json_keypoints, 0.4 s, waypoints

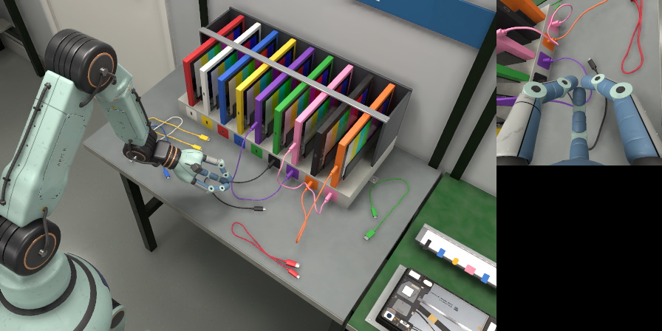R 454 -133 109, 45 -72 -54, -59 21 -78, 6, tips 0 -11 146, 9 6 147, -9 5 147. Base. Camera -137 -678 1205, 48 38 -79, 61 -79 -1
{"arm": {"points": [400.2, -47.2, 173.7, 461.6, -135.8, 119.4, 446.5, -130.4, 99.5], "thumb": [0.0, -10.6, 146.4], "index": [9.3, 5.8, 146.8], "middle": [-9.3, 5.3, 146.5]}, "base": [0.0, 0.0, 0.000]}

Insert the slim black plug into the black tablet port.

{"arm": {"points": [428.3, -110.6, 137.1, 478.8, -193.5, 65.4, 469.9, -179.0, 46.8], "thumb": [0.0, -10.5, 146.3], "index": [8.7, 5.3, 146.0], "middle": [-9.1, 5.6, 146.1]}}
